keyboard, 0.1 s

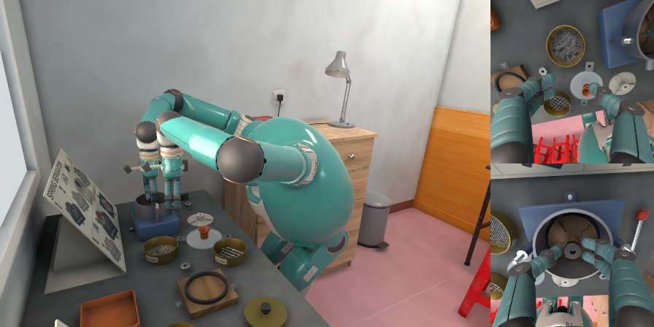R -308 463 955, 0 100 0, -44 0 90, 30, tips 0 -24 146, 12 23 147, -12 23 147. L -195 405 806, 1 100 0, -12 0 99, 50, tips 0 34 145, 12 -33 146, -12 -33 147. Base. Camera 1348, 1 33 95, 100 -2 0

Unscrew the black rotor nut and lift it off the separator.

R> x11 index 0 -2 0 L> x1
